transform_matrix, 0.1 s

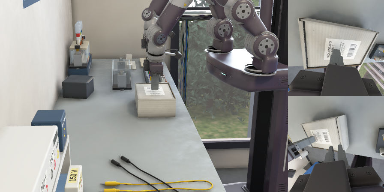R 409 -94 149, 8 49 -87, -16 -85 -50, 13. L 443 63 100, -4 -26 -97, -17 -95 26, 0. Base. Camera 864 1553 575, -23 -92 -32, -97 24 0
right matrix: 0.983 -0.163 0.084 0.409 -0.183 -0.850 0.494 -0.094 -0.009 -0.501 -0.865 0.149; gripper: 0.013
left matrix: 0.984 -0.175 -0.043 0.443 -0.180 -0.949 -0.258 0.063 0.005 0.262 -0.965 0.100; gripper: 0.000
base: 0.000 0.000 0.000

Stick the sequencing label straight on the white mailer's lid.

right matrix: 0.983 -0.165 0.081 0.404 -0.183 -0.863 0.471 -0.100 -0.008 -0.478 -0.878 0.153; gripper: 0.053
left matrix: 0.984 -0.175 -0.040 0.443 -0.180 -0.949 -0.259 0.070 0.008 0.262 -0.965 0.120; gripper: 0.040
